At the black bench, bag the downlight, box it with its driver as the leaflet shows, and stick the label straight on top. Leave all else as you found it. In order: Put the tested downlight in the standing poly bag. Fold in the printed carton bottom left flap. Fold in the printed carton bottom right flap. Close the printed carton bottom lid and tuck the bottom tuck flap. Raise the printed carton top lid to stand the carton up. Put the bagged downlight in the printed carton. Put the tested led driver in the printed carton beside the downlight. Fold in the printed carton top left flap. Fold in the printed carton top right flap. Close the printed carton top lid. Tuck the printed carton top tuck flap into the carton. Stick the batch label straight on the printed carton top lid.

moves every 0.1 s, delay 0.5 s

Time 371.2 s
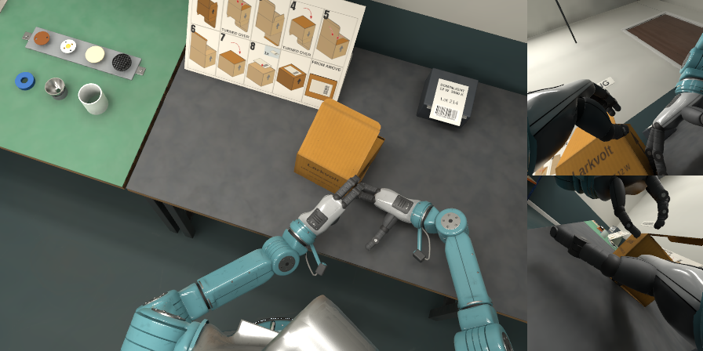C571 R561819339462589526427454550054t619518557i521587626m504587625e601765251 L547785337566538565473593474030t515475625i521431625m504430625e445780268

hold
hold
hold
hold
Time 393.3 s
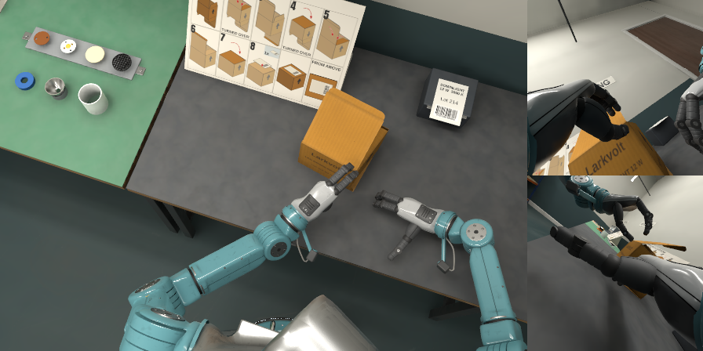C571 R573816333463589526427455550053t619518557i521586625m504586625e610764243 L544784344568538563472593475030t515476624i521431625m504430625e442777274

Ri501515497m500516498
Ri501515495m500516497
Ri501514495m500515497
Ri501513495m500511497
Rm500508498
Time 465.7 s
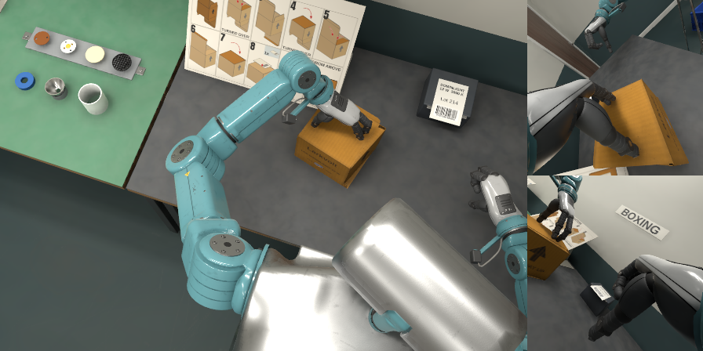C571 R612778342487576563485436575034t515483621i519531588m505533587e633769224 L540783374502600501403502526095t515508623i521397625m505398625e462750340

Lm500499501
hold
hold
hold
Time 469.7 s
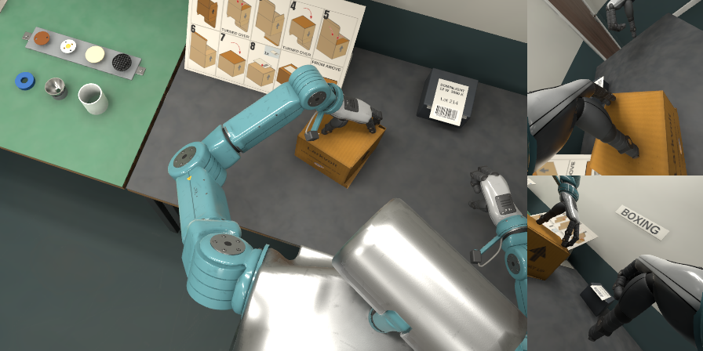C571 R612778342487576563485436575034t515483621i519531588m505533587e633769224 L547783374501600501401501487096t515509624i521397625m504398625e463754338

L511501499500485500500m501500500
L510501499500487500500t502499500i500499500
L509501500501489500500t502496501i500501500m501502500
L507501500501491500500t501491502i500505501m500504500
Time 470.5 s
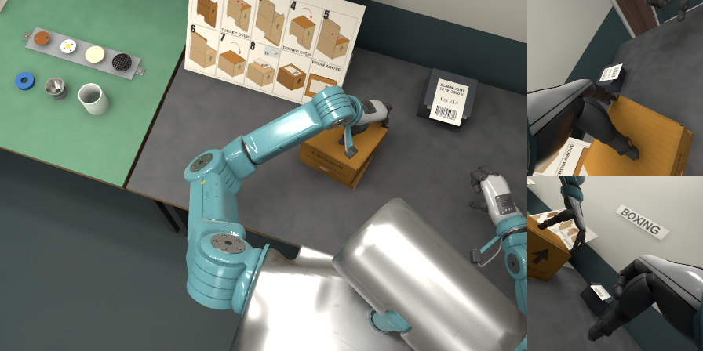C571 R612778342487577563485436575034t515483621i519531588m505533587e633769224 L556784374500600501415500448096t514511623i521398625m504397625e471758336

Lt502499500i500497499
Lt502500500i500496499
Lm500499500
hold
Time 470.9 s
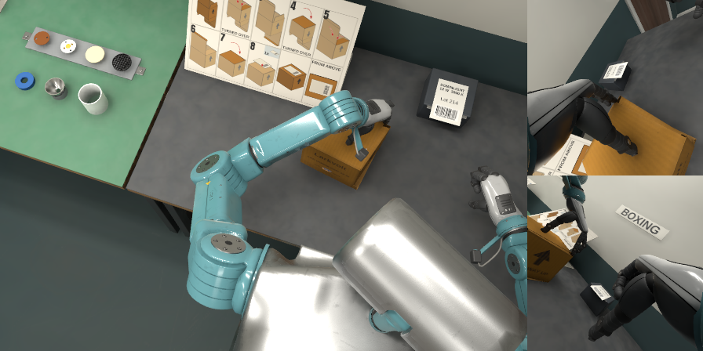C571 R612778342487576563485436575034t515483621i519531588m505533587e633769224 L557783374500600501418500442088t514506624i521404627m504401625e474759335

Lt501501500i500496499m500497500
Lt501502500
Lt502503500i500496499
Lm500499500
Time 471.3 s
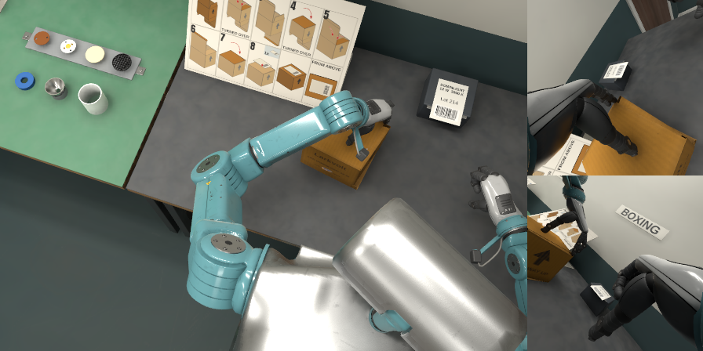C571 R612778342487577563485436575034t515483621i519531588m505533587e633769224 L557783374500600501418500442090t514506624i521402627m504401625e474759335

hold
Lt502502500
hold
hold
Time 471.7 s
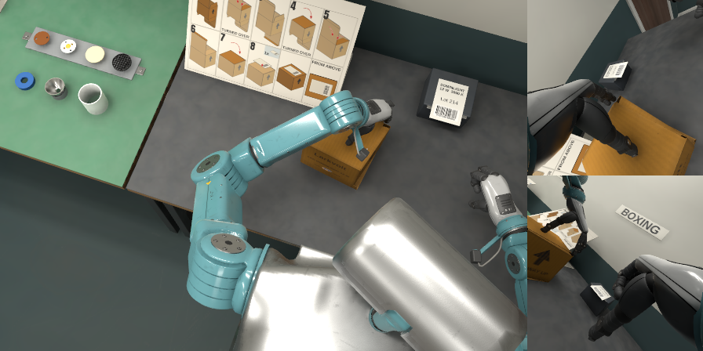C571 R612778342487577563485436575034t515483621i519531588m505533587e633769224 L557783374499600501418500442094t514508624i521399626m504399625e474759335

Lt502500500
hold
hold
hold
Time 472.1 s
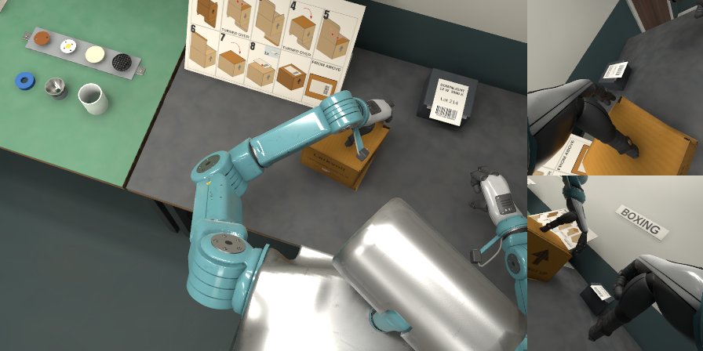C571 R612778342487577563485436575034t515483621i519531588m505533587e633769224 L557784374499600501418500442096t515510624i521397625m504398625e474759335

Lt501499500
hold
hold
Lt501498501
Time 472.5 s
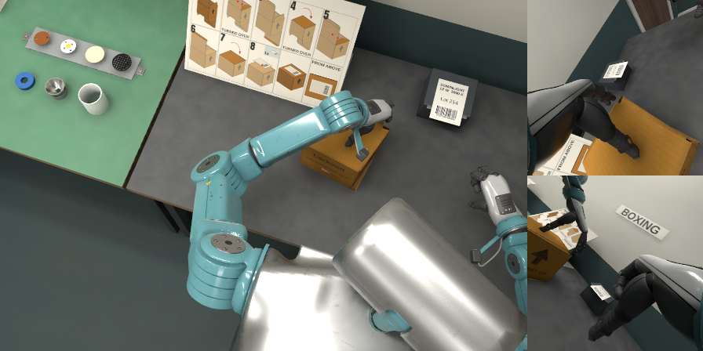C571 R612778342487577563485436575034t515483621i519531588m505533587e633769224 L557784374499600501418500442096t515510624i521397625m504398625e474759335

hold
hold
Lt501498500
hold
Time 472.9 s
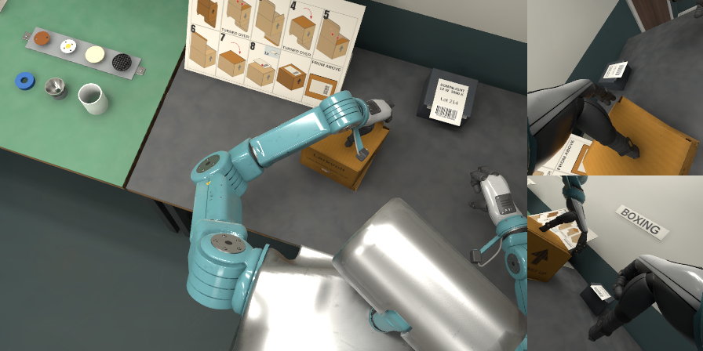C571 R612778342487577563485436575034t515483621i519531588m505533587e633769224 L557784374499600501418500442096t515510623i521397625m504398625e474759335

Lt501498500
hold
hold
Lt501497500
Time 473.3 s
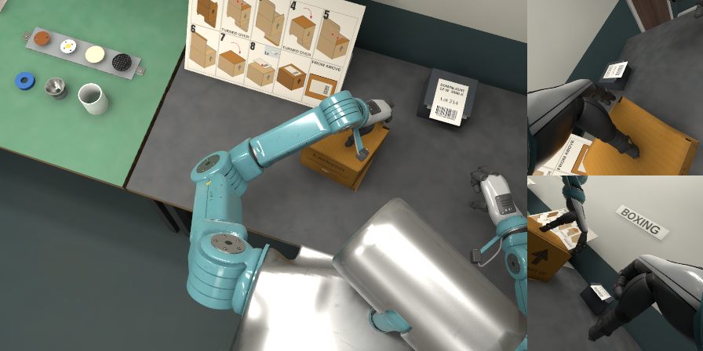C571 R612778342487577563485436575034t515483621i519531588m505533587e633769224 L557784374499600501418500442096t515509624i521397625m504398625e474759335

Lt501496500
hold
Lt501494501
Lt501496501
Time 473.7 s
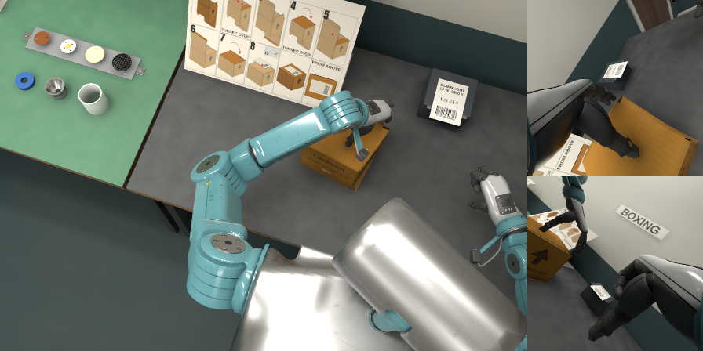C571 R612778342487577563485436575034t515483621i519531588m505533587e633769224 L557784374499600500418500442096t515509623i521397625m504398625e474759335

hold
hold
hold
hold
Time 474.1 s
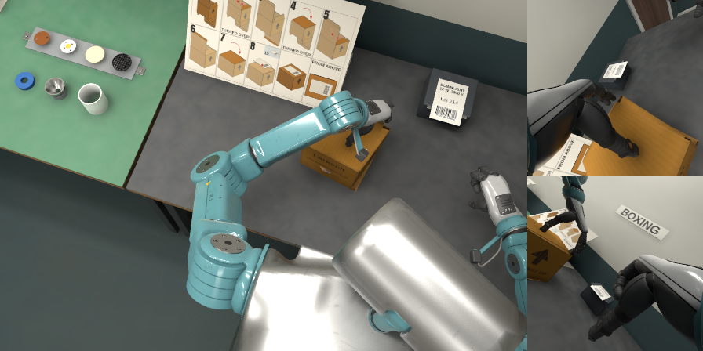C571 R612778342487576563485436575034t515483621i519531588m505533587e633769224 L557784374499600500418500442095t516508623i521397625m504398625e474759335

hold
hold
Lt500496501
hold
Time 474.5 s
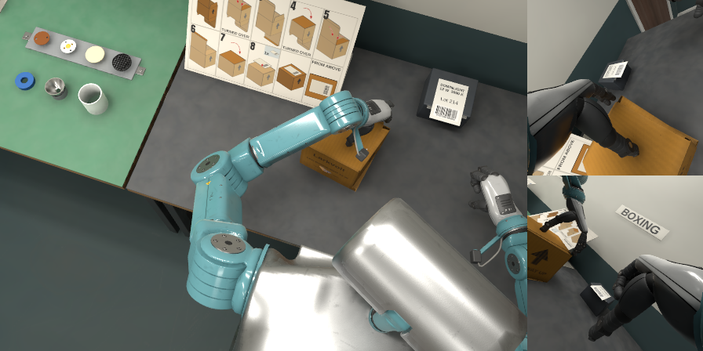C571 R612778342487577563485436575034t515483621i519531588m505533587e633769224 L557784374499600500418500442095t516508623i521397625m504398625e474759335

hold
hold
hold
hold
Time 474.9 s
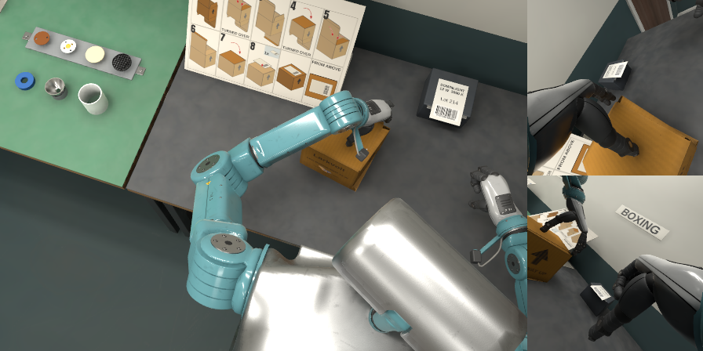C571 R612778342487577563485436575034t515483621i519531588m505533587e633769224 L557784374499600500418500442095t516507623i521397625m504398625e474759335

hold
hold
hold
hold
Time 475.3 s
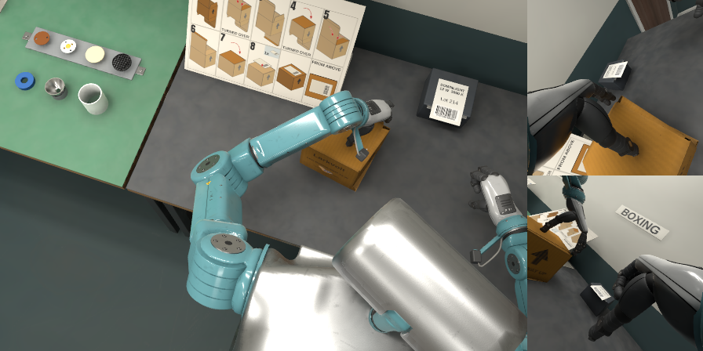C571 R612778342487577563485436575034t515483621i519531588m505533587e633769224 L557784374499600500418500442094t516507624i521397625m504398625e474759335

hold
hold
hold
hold
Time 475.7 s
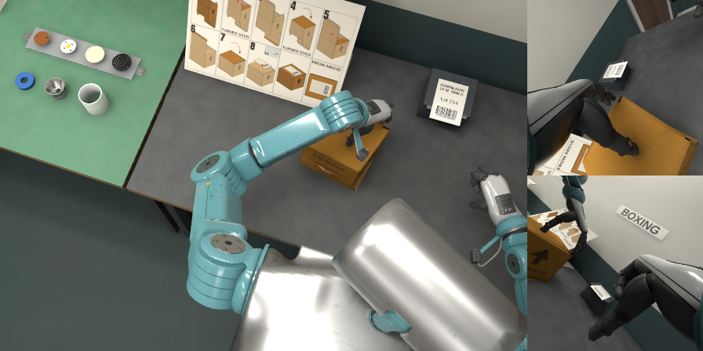C571 R612778342487576563485436575034t515483621i519531588m505533587e633769224 L557784374499600500418500442094t516507624i521397625m504398625e474759335

hold
hold
hold
hold
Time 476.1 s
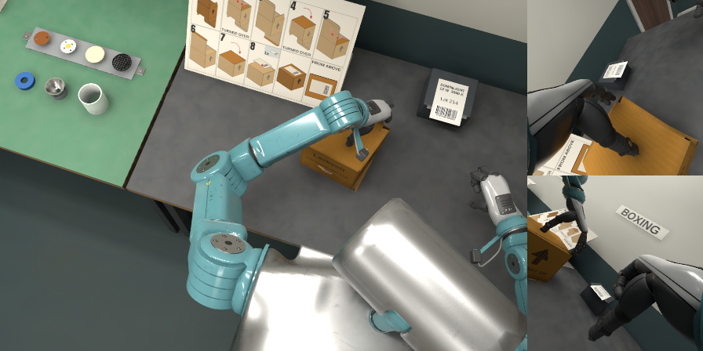C571 R612778342487576563485436575034t515483621i519531588m505533587e633769224 L557784374499600500418500442094t516507624i521397625m504398625e474759335

Lt500497500
hold
hold
Lt500496501
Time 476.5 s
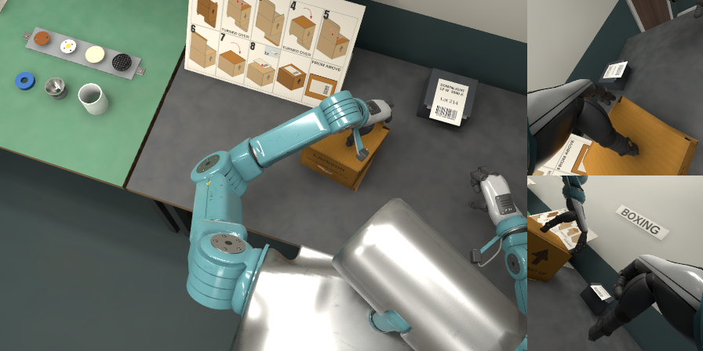C571 R612778342487577563485436575034t515483621i519531588m505533587e633769224 L557784374499600500418500442094t516507624i521397625m504398625e474759335

hold
hold
hold
Lt500497500
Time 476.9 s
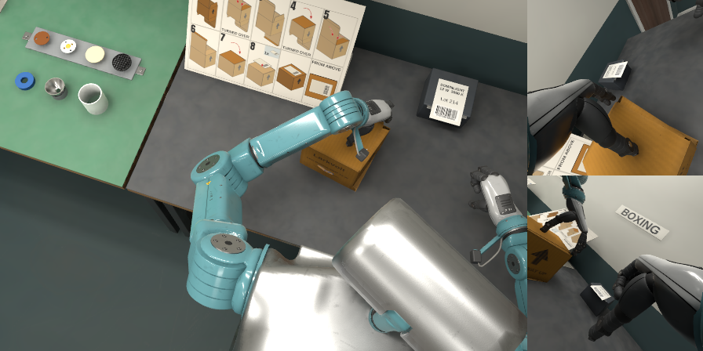C571 R612778342487576563485436575034t515483621i519531588m505533587e633769224 L557784374499600500418499442094t515506623i521397625m504398625e474759335

hold
hold
hold
hold
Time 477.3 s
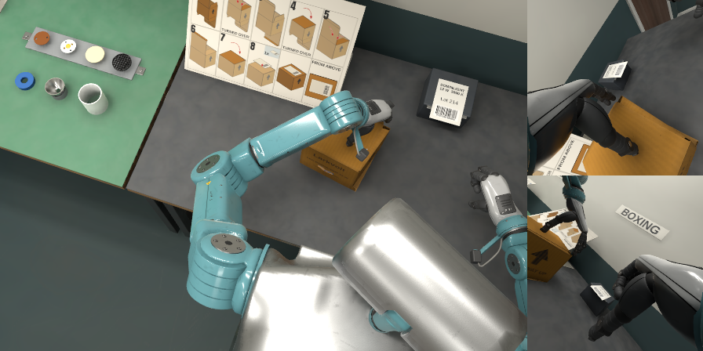C571 R612778342487576563485436575034t515483621i519531588m505533587e633769224 L557784374499600500418499442094t515506624i521397625m504398625e474759335

hold
hold
hold
L500491500
